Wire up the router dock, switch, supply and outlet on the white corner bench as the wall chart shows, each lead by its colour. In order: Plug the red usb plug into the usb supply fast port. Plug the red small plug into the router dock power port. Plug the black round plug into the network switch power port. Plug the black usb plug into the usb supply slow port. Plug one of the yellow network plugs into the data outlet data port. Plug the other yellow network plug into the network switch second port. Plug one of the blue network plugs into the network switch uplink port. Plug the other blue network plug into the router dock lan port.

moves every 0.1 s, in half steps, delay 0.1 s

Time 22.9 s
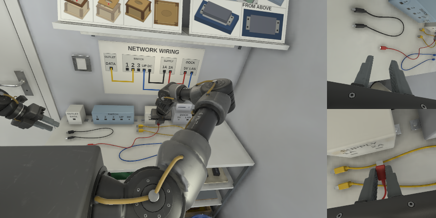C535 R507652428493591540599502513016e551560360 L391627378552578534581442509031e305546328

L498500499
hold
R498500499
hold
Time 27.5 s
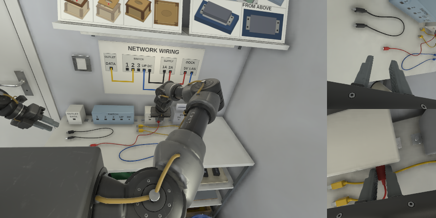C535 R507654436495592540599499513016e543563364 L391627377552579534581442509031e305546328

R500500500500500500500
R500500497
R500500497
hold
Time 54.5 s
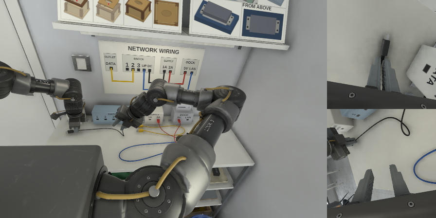C535 R457627386441578521581558509031e558564356 L394659408481597512467482593005e371564360

R495502507504504505500 L552446478524554505500e485432490
R493502507504504508500 L573454471533572502500e481438489
R494504505504504508500 L581464469536578498500e474452489
R494504505504504505500 L585472467535580493500e470468491
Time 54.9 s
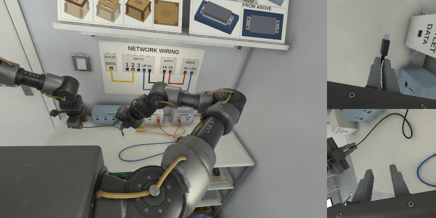C535 R457627387439575524579561509031e558566355 L405650404488593535503465594005e368552358

R491502509504504505500 L588474467534580487500e459484492
R491504509504504505500 L590472464533582482500e441498492
R493504507504502508500 L590472461532580479500e424516492
R493504507504502508500 L593470456529582474500e410538492
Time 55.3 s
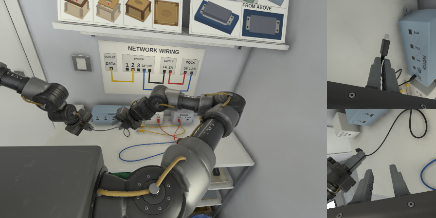C535 R455628388437572528577564508031e559568355 L422644397520582553546444569005e361548357

R493502507505504506500 L594470454525582469500e405558491
R493504507504504505500 L591468455522582466500e414570490
R493502507504504505500 L587468454518580464500e437574492
R497504505504502505500 L571474460513566468500e462560495
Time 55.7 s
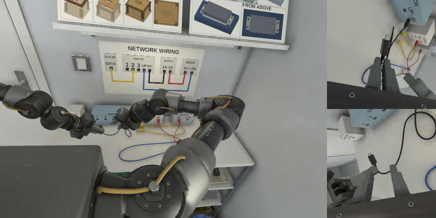C535 R454629390434569531574567509031e560571355 L440638388562566542560425528005e345556355

R498502503502502504500 L554480470509550474500
L530488482505530486500
hold
hold
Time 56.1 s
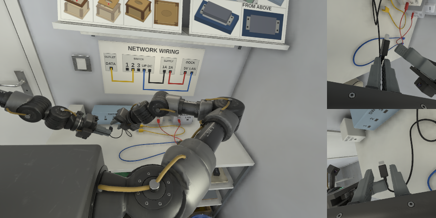C535 R453629391433567532572568508031e560573354 L450635382581554524554416506005e340565355

hold
hold
hold
R491512499499498504500
R481522496497494508500
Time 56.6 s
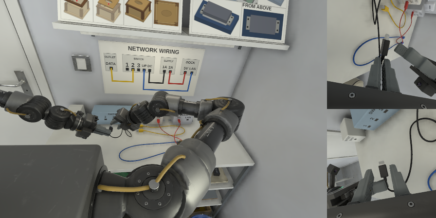C535 R453629390433567532572568508031e560573354 L450635382581554524554416506005e340565355

R477526494497494508500
R481520496498496506500
R485516497
R487512498
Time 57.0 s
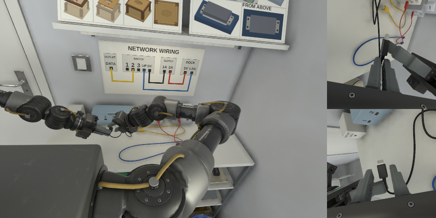C535 R449633390429564529569572509031e559578355 L450635382581554524554416506005e340565355

hold
hold
hold
R501500498
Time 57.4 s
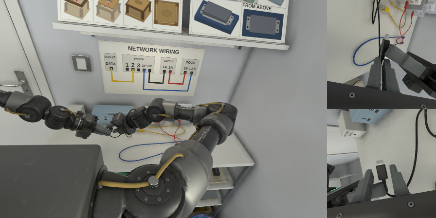C535 R448635390429564529569572510031e558579356 L450635382581554524554416506005e340565355

hold
hold
R500500500500500500469 L500500500
hold
hold
